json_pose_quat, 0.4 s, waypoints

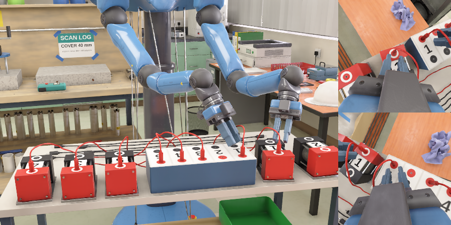R 746 132 973, 51 36 -78, 59 -81 1, 22. L 745 288 971, 51 -36 -78, -59 -81 -1, 22. Base. Camera 1793 -228 1399, -95 14 -29, 15 99 -1
{"right": {"position": [0.746, 0.132, 0.973], "rotation": [0.097, -0.897, -0.292, -0.316], "gripper": 0.022}, "left": {"position": [0.745, 0.288, 0.971], "rotation": [0.096, 0.897, -0.292, 0.316], "gripper": 0.022}, "base": [0.000, 0.000, 0.000]}

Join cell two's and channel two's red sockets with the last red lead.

{"right": {"position": [0.664, 0.010, 1.015], "rotation": [-0.027, -0.885, -0.425, -0.186]}, "left": {"position": [0.671, 0.315, 1.012], "rotation": [-0.031, 0.890, -0.415, 0.188]}}
